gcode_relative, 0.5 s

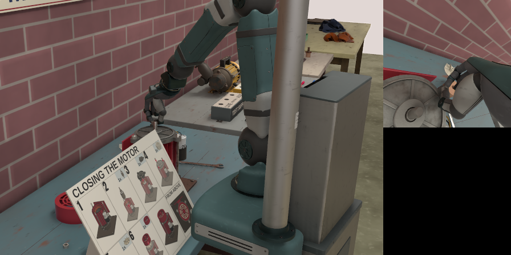R 497 -145 188, 1 3 -100, 92 -39 0, 2, tips 17 34 107, 19 58 109, 6 44 69. Base. Camera -416 1032 720, 52 -79 -34, -83 -56 2

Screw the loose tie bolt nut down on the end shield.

G91 G1 X0.0 Y0.0 Z0.0 A0.0 B0.0 C0.0 S6.9
M100 (thumb) -0.5 -8.8 1.2
M100 (index) -1.9 10.7 1.8
